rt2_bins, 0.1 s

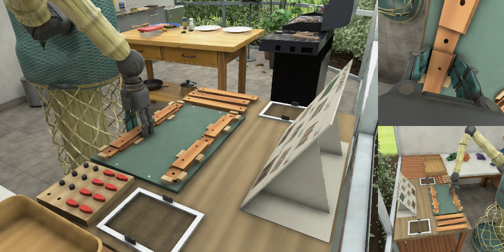R 573 -297 31, -1 0 -100, 100 -3 -1, 58. Base. Camera 1162 -937 493, -46 75 -48, 87 49 -5

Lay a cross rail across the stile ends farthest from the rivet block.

0 128 128 128 128 128 128 113 128 128 128
